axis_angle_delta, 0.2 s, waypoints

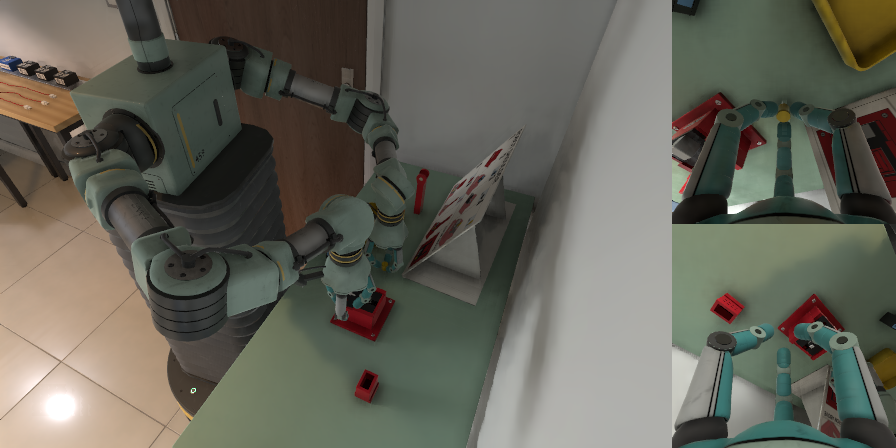R 472 -171 146, 0 0 -100, -10 99 0, 28, tips 0 -22 147, 19 11 147, -19 11 146. L 501 53 42, -1 -3 -100, 14 99 -3, 18, tips 0 17 146, 15 -8 146, -15 -8 147. Base. Camera 639 -656 860, -26 68 -69, 94 33 -3

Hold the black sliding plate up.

right position: -1.3 5.7 -1.0; rotation: 0.04 -0.04 1.00 8.5; thumb: 0.0 0.0 0.0; index: 0.0 -0.1 -0.1; middle: 0.0 0.0 0.0
left position: 0.0 0.4 5.4; gripper: 1.9; thumb: 0.0 0.1 0.0; index: -0.1 0.0 0.0; middle: 0.1 0.0 0.0
base: 0.0 0.0 0.0
